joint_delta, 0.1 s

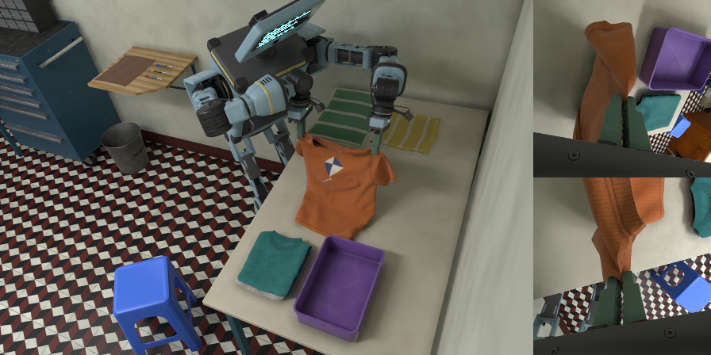R joints 137 21 -88 107 -72 98 -126, 419 -58 1086, 7 -10 -99, 53 -84 12, 5. L joints 122 24 -79 70 -84 79 79, 646 86 1076, 23 -38 -90, 48 -76 44, 4. Torso joints 414. Base. Camera 1479 -698 2118, -65 29 -70, 52 84 -13

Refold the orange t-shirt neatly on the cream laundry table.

R480475490508489474529502 L487527489531496507502502 B500500500
